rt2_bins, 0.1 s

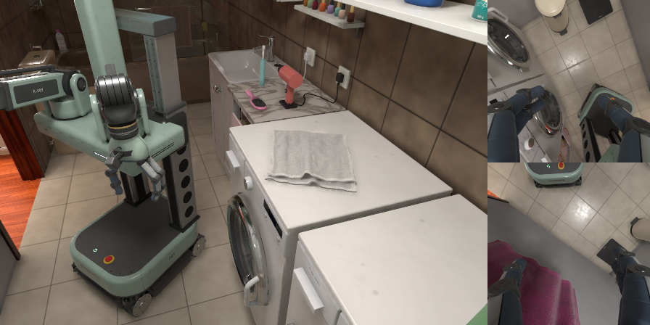R 664 84 927, 0 0 -100, 0 100 0, 126, tips 0 -75 146, 12 74 147, -12 74 147. L 329 573 1001, 5 9 -99, 36 -93 -7, 81, tips 0 54 146, 12 -45 147, -12 -45 147. Camera 695 1103 1497, -69 -44 -57, -54 84 1

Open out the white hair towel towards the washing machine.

0 128 128 128 128 128 128 0 128 128 128 128 128 128 128 128 128 112 138 129 132 125 141 113 128 126 128 128 128 128 128 128 128
